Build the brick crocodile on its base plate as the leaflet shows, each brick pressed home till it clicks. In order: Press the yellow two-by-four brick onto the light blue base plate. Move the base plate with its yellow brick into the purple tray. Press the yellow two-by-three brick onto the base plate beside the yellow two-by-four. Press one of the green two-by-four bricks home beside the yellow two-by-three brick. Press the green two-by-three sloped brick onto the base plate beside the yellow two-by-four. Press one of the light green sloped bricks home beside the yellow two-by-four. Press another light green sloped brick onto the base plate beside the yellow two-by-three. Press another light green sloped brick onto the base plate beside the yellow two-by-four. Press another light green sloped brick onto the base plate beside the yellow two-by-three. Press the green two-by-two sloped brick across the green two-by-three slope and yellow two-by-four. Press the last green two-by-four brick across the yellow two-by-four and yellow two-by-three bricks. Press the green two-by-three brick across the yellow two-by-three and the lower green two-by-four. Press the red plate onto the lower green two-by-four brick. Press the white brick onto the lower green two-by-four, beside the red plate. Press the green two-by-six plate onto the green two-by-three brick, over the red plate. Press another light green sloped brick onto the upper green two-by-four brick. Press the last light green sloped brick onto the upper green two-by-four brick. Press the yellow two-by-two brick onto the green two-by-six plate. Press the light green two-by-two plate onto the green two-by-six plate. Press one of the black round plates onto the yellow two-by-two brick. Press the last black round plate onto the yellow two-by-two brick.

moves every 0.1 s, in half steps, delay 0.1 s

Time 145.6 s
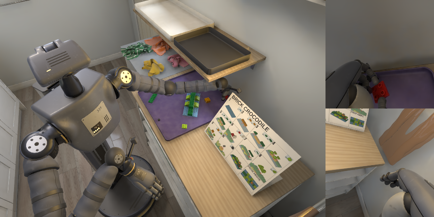C548 R471701322500600500592500460096t515488623i521606624m504606625r487607622l472604602e407672265 L586730479500600500439500421015t517475607i517433607m506456565r490459558l479460552e491694469

R499500501 L412488542500544500500m500499498r499499498
L408496537499542501500
L405498526499542501500
L405498515499544501500
L404498496500544500500m500500499r500498499l500499499
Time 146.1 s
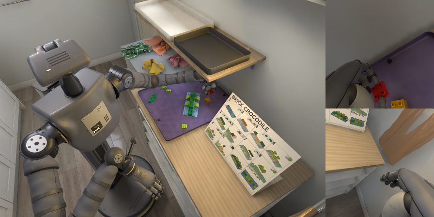C548 R471701322500600500592500460096t515488623i521606624m504606625r487607622l472604602e407672265 L562728486500600500413500451016t517475607i517433607m506455563r490458556l478459551e462697489

L407498479500542500500
L416500457499542501500
L426500438499542501500
L436502426499542501500
L444502420499542501500
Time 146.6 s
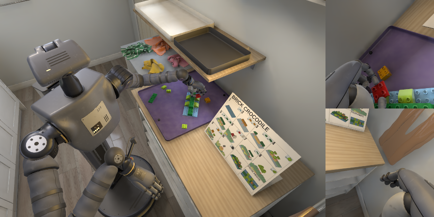C548 R471701322500600500592500460096t515488623i521606624m504606625r487607622l472604602e407672265 L540727474501600500401500488016t517475607i517433607m506455562r490457555l478458551e441699493

L450504415499544501500
L454506416499542501500
L467510435500532500500
L479512456500522500500
L490510479499512501500
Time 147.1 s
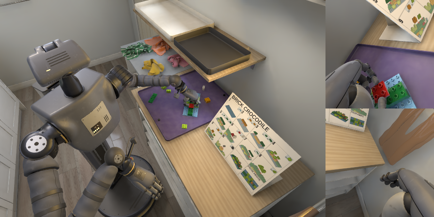C548 R471701322500600500592500460096t515488623i521606624m504606625r487607622l472604602e407672265 L530729455500600500402500520016t517475607i517433607m506455562r490457555l478458551e435699494

L497504494
hold
hold
L500512500500502500500
L500526500500504500500
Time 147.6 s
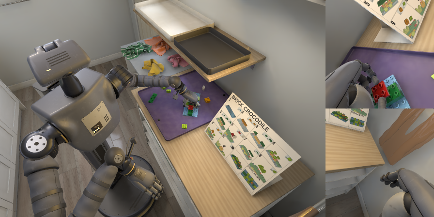C548 R471701322500600500592500460096t515488623i521606624m504606625r487607622l472604602e407672265 L529731455500600500403500523016t517475607i517433607m506455562r490457555l478458551e435698494

L499528501
L500522503
L500516503
L499510501
L497504503
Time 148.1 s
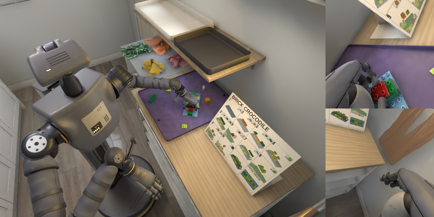C548 R471701322500600500592500460096t515488623i521606624m504606625r487607622l472604602e407672265 L529736455500600500403500524016t517475607i518433607m506455562r490457555l478458551e434699493

L497502503
L501500501
L506500500
L503500500
L496500499
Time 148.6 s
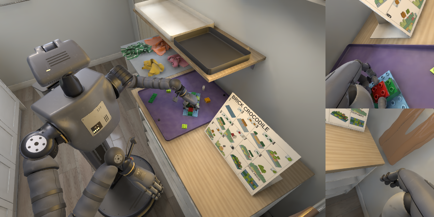C548 R471701322500600500592500460096t515488623i521606624m504606625r487607622l472604602e407672265 L530736455500600500403500524016t517475607i518433607m506455562r490457555l478458551e434699493

L496502499
L500504500
L503512500503500509500t501477489
L503520500503500514500
L501522499500500500500
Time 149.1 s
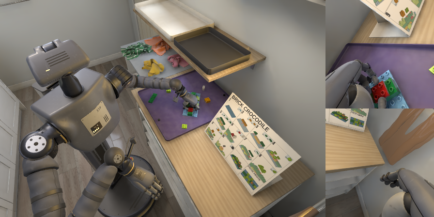C548 R470701322500600500592500460096t515488623i521606624m504606625r487607622l472604602e407672265 L529737455496600501403496524016t517475607i518433607m506455562r490457555l478458551e435699493

L500520500496500484500
L499520501499500496500
L500520500503500511500
L500520500501500510500
L499520501499500499500
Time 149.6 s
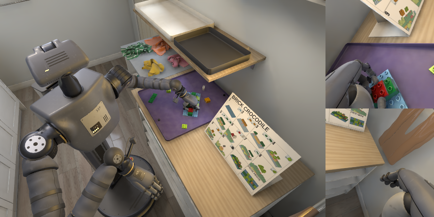C548 R470701322500600500592500460096t515488623i521606624m504606625r487607622l472604602e407672265 L530738455498600500403498524016t517475606i518433607m506455562r490457555l478458551e435700493

L499518501499500496500
hold
hold
L499508501t502483494i503517493
L499500501t501494498i501506498
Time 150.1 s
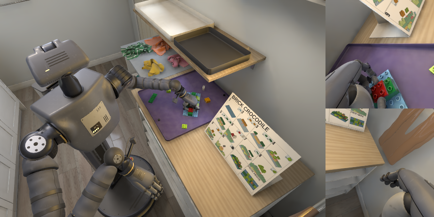C548 R470701322500600500592500460096t515488623i521606624m504606625r487607622l472604602e407673265 L529738455500600500403500524016t517475606i518432607m506455562r490456556l478458551e433700492

L500498500t500501500i500499500
Lt499503500i499498500
L500496500t499504501i499496500
L500490500t499505501i499496500
L501470501t499504500i499495500m500501505r500502504l500502504
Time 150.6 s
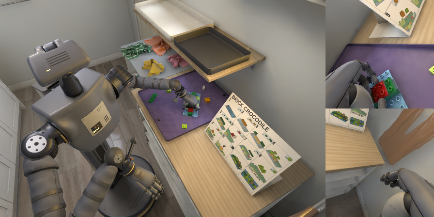C548 R471701322500600500592500460096t515488623i521606624m504606625r487607622l472604602e407672265 L529736455499600500403499524022t516479607i517429607m506455562r490456556l478458551e434700493

L503450506499498499500t500502499m500501506l500501503
L511438523500478500500m500499507r500502507l501502506
L524438547500454500500m500500506r500501504
L539458571500440500500m500500505l500500503e533504496
L547486588500436500500m500501504r500500502l500500502e537506495
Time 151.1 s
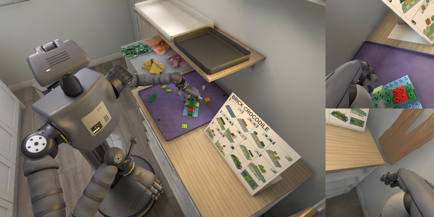C548 R471701322500600500592500460096t515488623i521606624m504606625r487607622l472604602e407672265 L534723465500600499400500496025t516481606i516425607m506456572r490459562l478460557e439699494

L549500595501434501500r500500502e541508490
L549500595501434501500r500500502e550506488
L550500594503432500500r500500502l501500501e555500488
L550502594503432500500e561496488
L551500595503434500500r500501501e567490491
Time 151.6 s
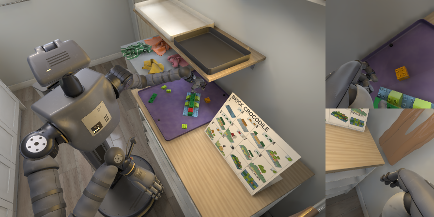C548 R471701322500600500592500460096t515488623i521606624m504606625r487607622l472604602e407673265 L546723487500600499418499443025t516481606i516425607m506456574r490459565l479460559e449700491

L550502597501434499500l500501501e572484491
L549516592501434499500
L544530582501436501500
L528538554501448501500
L512540527503464500500
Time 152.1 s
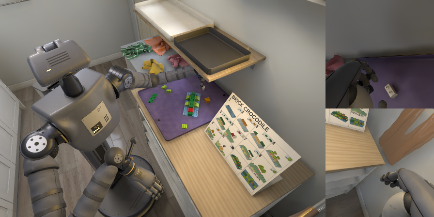C548 R471701322500600500592500460096t515488623i521606624m504606625r487607622l472604602e407673265 L559728512500600499467499406025t516481606i516425607m506456574r490460566l479461560e471696486

L503528509503482500500
L501510501501494499500
hold
hold
L499520499
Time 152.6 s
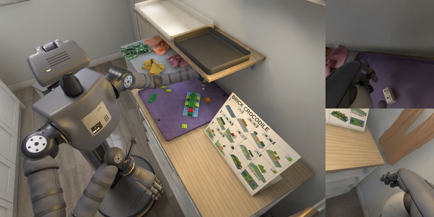C548 R471701322500600500592500460096t515488623i521606624m504606625r487607622l472604602e407673265 L559731513500600500475500403025t516481606i516425607m506456574r490460566l479461560e473696485

L499538499
L497544500
L500536500t500497500i500504500
L500526500t500496500i500505500
L500514500
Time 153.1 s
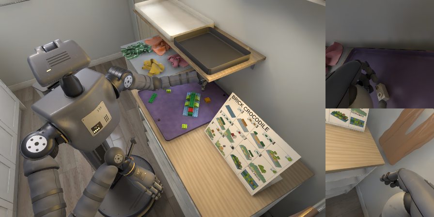C548 R471701322500600500592500460096t515488623i521606624m504606625r487607622l472604602e407673265 L559741513500600500475500403021t516479606i517428607m506456574r490460566l479461560e472699482

L500506500i501505500
Li501505500
Lt501497500
Lt500498500i500503499
Lt501489497i501510496m500500498r500499498l501499498
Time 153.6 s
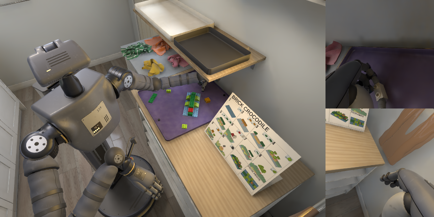C548 R471701322500600500592500460096t515488623i521606624m504606625r487607622l472604602e407673265 L559741513500600500475500403017t517476606i518433608m506456574r490460566l479461560e472699482

Lt502481493i503517491m500500497r500500497
L500496500t502479491i504519489m500500497l501500497
L500476500t502478491i504522488m500500497r500500497l501500497
L499454499500504500500t502477490m500500497r500500497e500484517
L493434487500520500500i503522488m500500497r500500497l500500498
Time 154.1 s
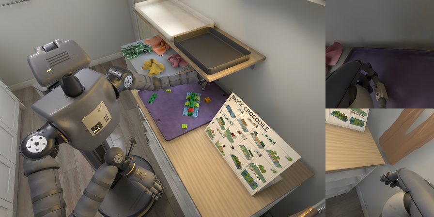C548 R471701322500600500592500460096t515488623i521606624m504606625r487607622l472604602e407673265 L559737513500600500474500403015t517475607i520434608m506456569r490460562l479461556e472698484

L485426470500538500500m500500497r500500497l500500498
L472444446500548500500
L463472425500554500500t503477489i504522487m500500497r500499497l500499498
L457492413499558501500
L457500410499558501500m500500497l500499498e436512512
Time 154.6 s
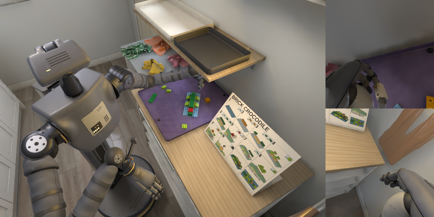C548 R471701322500600500592500460096t515488623i521606624m504606625r487607622l472604602e407673265 L553725500501600500440500420015t517475607i518434608m506456566r490460558l479460553e462698489

L456502409499556501500e440508514
L456502409500558500500m500499498r500499499l500499499e445504509
L457502410500558500500e449502508
L456502412497558500500e456498509
L454502410496558501500r499499499e462494512
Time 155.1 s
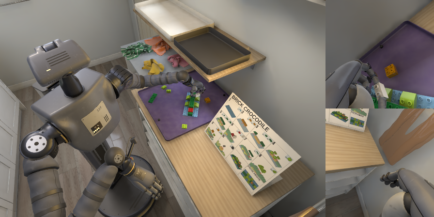C548 R471701322500600500592500460096t515488623i521606624m504606625r487607622l472604602e407673265 L540725473500600501406501467016t517475607i518433608m506455563r490459557l478459551e444700492

L457502410499556501500
L457504410499556501500
L458508415499556501500
L467514435497544500500
L481518457497530500500
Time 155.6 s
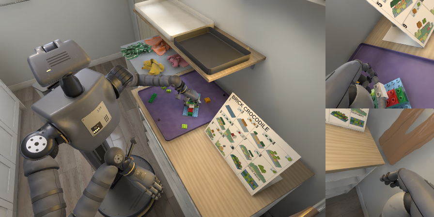C548 R471701322500600500592500460096t515488623i521606624m504606625r487607622l472604602e407673265 L529726452500600501401500515016t517475607i518433608m506455563r490458556l478459551e438697495

L492514480497516500500
hold
hold
L500500500500500500500
L500502500
L500512500500502500500
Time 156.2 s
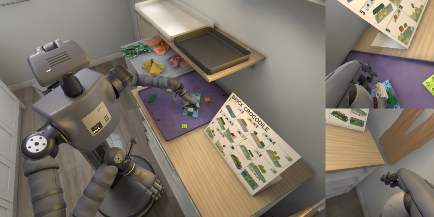C548 R471701322500600500592500460096t515488623i521606624m504606625r487607622l472604602e407673265 L528728449500600500403500523016t517475607i518433608m506455563r490458556l478459551e437697495

L500522500
L499526501
L499522501
L500516503
L501508501
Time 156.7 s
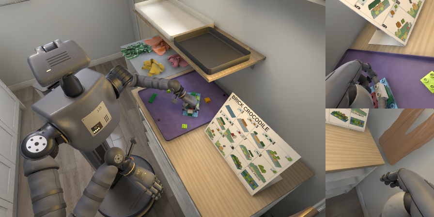C548 R471701322500600500592500460096t515488623i521606624m504606625r487607622l472604602e407673265 L528733449500600500403500523016t517475607i518433608m506455563r490458556l478459551e435698494

L499504501
L497502503
L501502501
L506502500
L501502499
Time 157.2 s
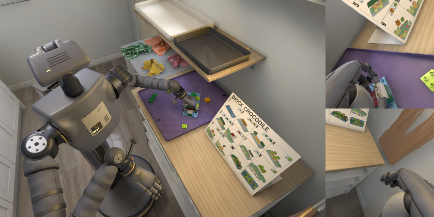C548 R471701322500600500592500460096t515488623i521606624m504606625r487607622l472604602e407673265 L528734449500600500403500523016t517475607i518433608m506455563r490458556l478459551e436698494

L494502500
L497502500
L500504500
L501508499501500501500
L501514499
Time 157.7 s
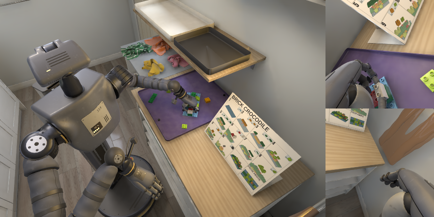C548 R471701322500600500592500460096t515488623i521606624m504606625r487607622l472604602e407673265 L528734449500600500403500523016t517475607i518433608m506455563r490458556l478459551e435698494

L500516500500500503500
L500516500
hold
hold
hold
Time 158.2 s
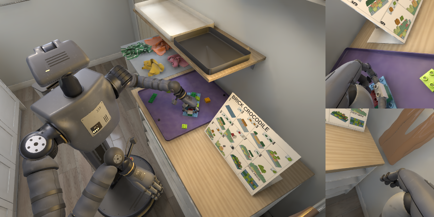C548 R470701322500600500592500460096t515488623i521606624m504606625r487607622l472604602e407673265 L528735449500600500403500523016t517475607i518433608m506455563r490458556l478459551e436699494

L500508500t501488496i502512495
L500502500500500500500t500499500i500501500
L500502500t500502500i500499500
L500500500t499503500i499497500
L500496500t499505500i499496500
L500490500t499507500i499492500m500501503r500501502l500501502
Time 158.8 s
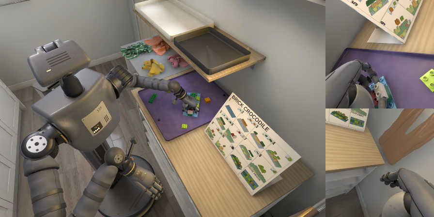C548 R471701322500600500592500460096t515488623i521606624m504606625r487607622l472604602e407673265 L528735449500600500403500523019t517477607i518431608m506455563r490458556l478459551e435699494

L500470500t499503499i499494499m500501506r501503503l500501504
L496450504m500500507r500501506l500501503
L473444518500502500500m500500506l501501505
L447450535500506500500m500500506r500500503l501501504
L427468552500506500500i500501500r500500502l501501504
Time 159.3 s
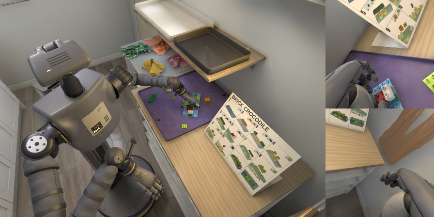C548 R471701322500600500592500460096t515488623i521606624m504606625r487607622l472604602e407673265 L525725452500600500403500525026t516481606i517424607m506456570r490460562l478460556e431695497

L416488560500506500500r500500502
L413498563501506501500r500500502e383496469
L412500564501506501500r500500502e389522438
L413502563499506501500r500500502e400530424
L412502561499506501500e407504437
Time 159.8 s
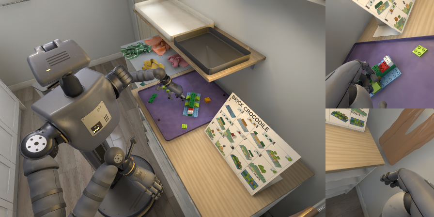C548 R471701322500600500592500460096t515488623i521606624m504606625r487607622l472604602e407673265 L502722468500600500405500530025t516481606i517425607m506456574r490460565l479461559e401695486

L412502561501506501500e414480453
L412502564501506501500e427486448
L412502564499506501500e433476454
L413504563499506501500e435460465
L417516559500506500500e439446475
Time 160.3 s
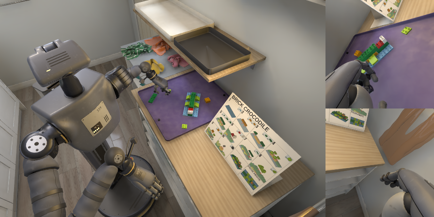C548 R471701322500600500592500460096t515488623i521606624m504606625r487607622l472604602e407673265 L480722483500600500406500535025t516481606i517425607m506456574r490460566l479461559e384691475

L426532553500506500500e446436488
L449542536501506501500e463444500
L476542518e486468506
L494528506e496488504
Le500498503
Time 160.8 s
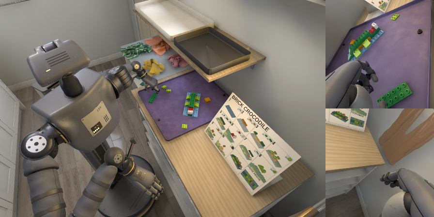C548 R471701322500600500592500460096t515488623i521606624m504606625r487607622l472604602e407673265 L464731495500600500408500539025t516481606i517425607m506456574r490460566l479461559e373678473

hold
hold
L500518500e501500501
L500540500e503500503
L500550500e504502504
